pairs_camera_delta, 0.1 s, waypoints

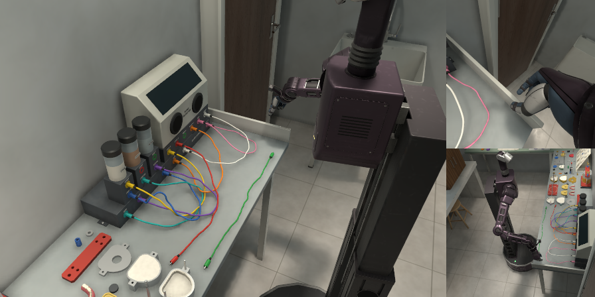R 204 -159 1595, -41 75 52, 14 -51 85, 9, tips 12 24 104, 13 55 106, 6 36 62, -8 34 56, -17 33 50. Base. Camera 1012, 0 -79 -62

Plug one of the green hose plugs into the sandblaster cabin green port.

position x=+19 y=+57 z=+3 rotation rx=+9.9 ry=-4.5 rz=-24.3 grip=+1 thumb thumb_x=+0 thumb_y=-1 thumb_z=+0 index index_x=+0 index_y=+1 index_z=+0 middle middle_x=+0 middle_y=+0 middle_z=-1 ring ring_x=+0 ring_y=+0 ring_z=-1 little little_x=+0 little_y=+0 little_z=+0 | base forward=+0 left=+0 turn_left=+0.0
